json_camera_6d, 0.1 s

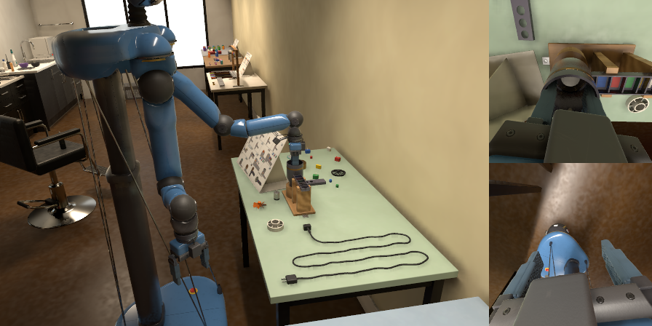R -162 329 1138, 5 92 40, -73 31 -62, 94. L 235 11 1743, 5 91 40, -3 40 -91, 42. Base. Camera 886, -5 -92 -40
{"right": {"position": [-0.162, 0.329, 1.138], "rotation": [0.686, 0.261, -0.679, -0.726, 0.307, -0.616], "gripper": 0.094}, "left": {"position": [0.235, 0.011, 1.743], "rotation": [0.998, -0.037, -0.048, -0.029, 0.403, -0.915], "gripper": 0.042}, "base": [0.000, 0.000, 0.000]}

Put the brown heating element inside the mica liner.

{"right": {"position": [-0.162, 0.329, 1.138], "rotation": [0.687, 0.261, -0.679, -0.726, 0.307, -0.616], "gripper": 0.094}, "left": {"position": [0.235, 0.011, 1.743], "rotation": [0.998, -0.037, -0.048, -0.029, 0.403, -0.915], "gripper": 0.052}, "base": [0.000, 0.000, 0.000]}
